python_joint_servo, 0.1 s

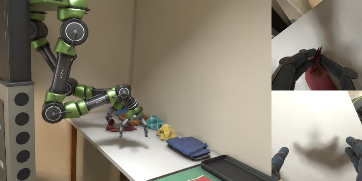R joints 25 -19 130 -10 -72 -165, 360 -370 893, 1 0 -100, -77 64 -1, 118, tips 0 -68 146, 12 68 147, -12 67 147. L joints -48 27 68 -46 -110 -124, 440 -56 880, -30 43 -85, 86 52 -5, 2, tips 0 11 146, 12 -8 148, -12 -8 148. Torso joints 655. Base. Camera -501 -1237 1376, 69 70 -20, 72 -69 6
right.servo_j([0.432, -0.338, 2.271, -0.175, -1.249, -2.885])
right.gripper.move(0.118)
right.move_thumb(0.000, -0.068, 0.146)
right.move_index(0.012, 0.068, 0.147)
right.move_middle(-0.012, 0.067, 0.147)
left.servo_j([-0.840, 0.470, 1.194, -0.804, -1.919, -2.161])
left.gripper.move(0.002)
left.move_thumb(0.000, 0.011, 0.146)
left.move_index(0.012, -0.008, 0.148)
left.move_middle(-0.012, -0.008, 0.148)
torso.move(0.655)
base.move(0.000, 0.000, 0.000)

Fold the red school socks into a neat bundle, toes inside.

right.move_thumb(0.000, -0.068, 0.145)
right.move_index(0.012, 0.067, 0.146)
left.servo_j([-0.835, 0.387, 1.341, -0.806, -1.930, -2.181])
left.gripper.move(0.000)
left.move_thumb(0.000, -0.003, 0.140)
left.move_index(0.012, 0.003, 0.143)
left.move_middle(-0.012, 0.003, 0.143)
